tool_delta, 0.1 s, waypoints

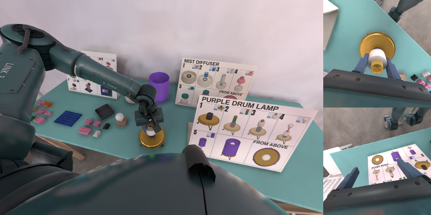R 419 217 68, 0 100 0, -97 0 25, 110. L -50 456 268, 0 100 0, -98 0 -19, 47. Base. Head 14 49. Camera 572, 0 75 66, 100 0 0

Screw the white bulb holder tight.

R500500500 L499500500500500556493 B500501500
